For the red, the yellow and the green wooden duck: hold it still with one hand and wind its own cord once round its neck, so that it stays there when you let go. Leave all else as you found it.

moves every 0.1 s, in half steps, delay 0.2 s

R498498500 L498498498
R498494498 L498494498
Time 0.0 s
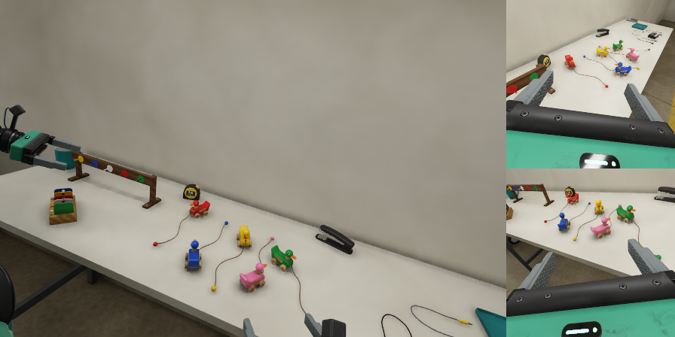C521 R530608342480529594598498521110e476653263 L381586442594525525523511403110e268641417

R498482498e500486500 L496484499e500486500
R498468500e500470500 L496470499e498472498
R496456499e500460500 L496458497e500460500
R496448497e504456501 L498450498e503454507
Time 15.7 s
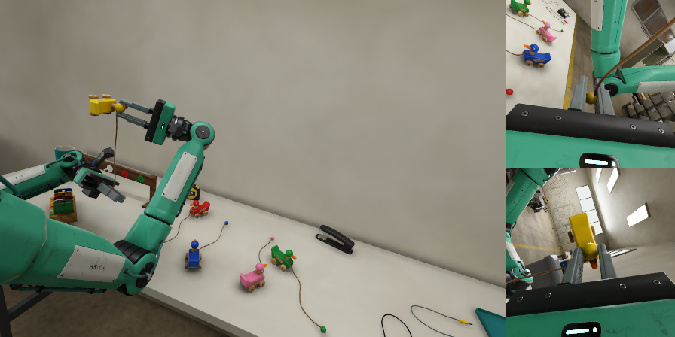C521 R420539426404477486522403506023e449617372 L423602417584513448465441428013e301630403

L490434375460494522500e492506487
L494420378458496524500e508500497
L498408389458496526500e533496509
L505396400456494526500e562490519
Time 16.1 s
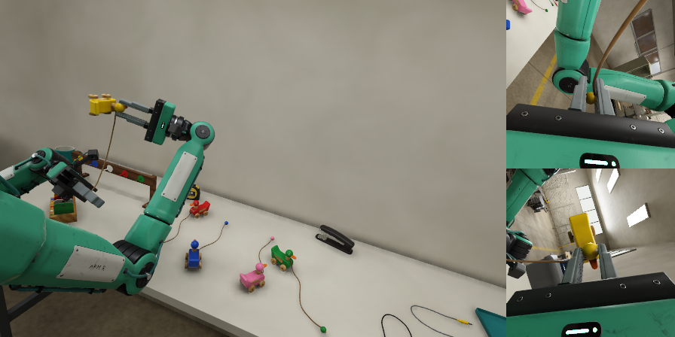C521 R420539426404477486522403506023e449616372 L421589391584513448480418446013e299632400

L513386411456494526500e589482527
L514376429455494528500e612468535
L514368445454494528500
L505360464451494529500
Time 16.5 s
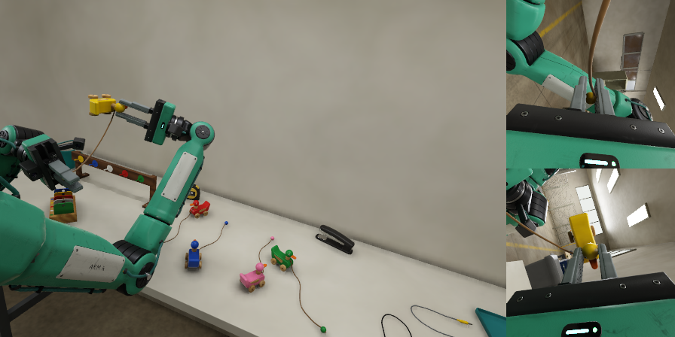C521 R420539427404477486522403506023e449616372 L423565372584514448501403475013e317628405

L498356484451494529500
L499356504451492529500
L499360522451492529500
L484366542454494528500
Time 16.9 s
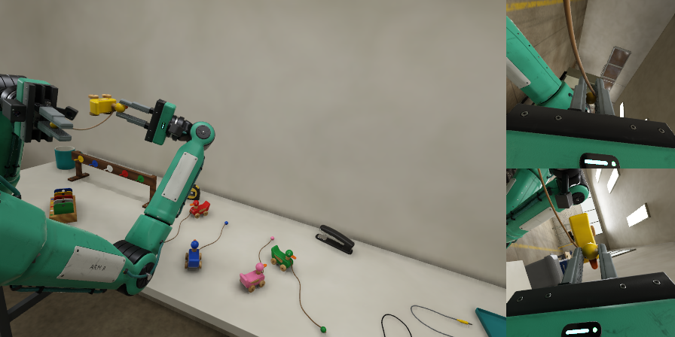C521 R420539426404477486522403506023e449616372 L425534368584514448523403511013e343610416

L463376559456494526500e532404545
L452392576458492524500e508418544
L450402590458492524500e489426545
L462416606458494524500e478434541
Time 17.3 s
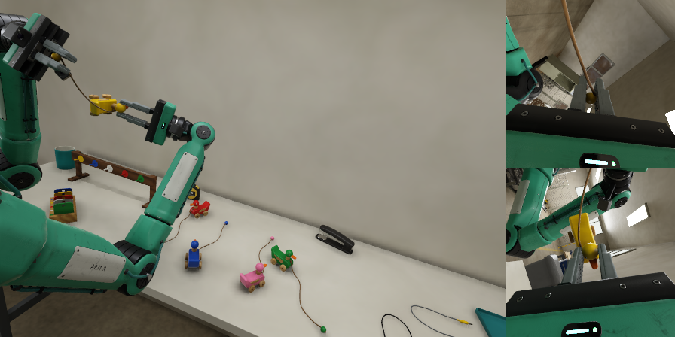C521 R420539426404477486522403506023e449616372 L419507381584514448540419543013e351588426

L483426619456494526500e477442535
L508444626455492528500e484448526
L527458631454492528500e491452519
L541480631452492527500e494462513
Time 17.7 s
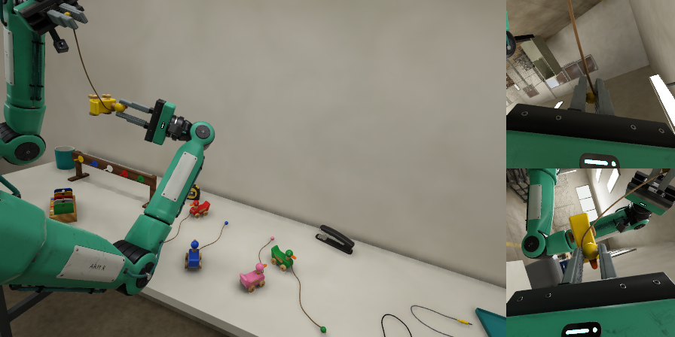C521 R420539427404477486522403506023e449616372 L415491406584514447551447568013e348574434

L547500632451490529500e499466510
L552522629451490531500e497474508
L555542623451490531500e497480506
L556564615451490529500e504494499
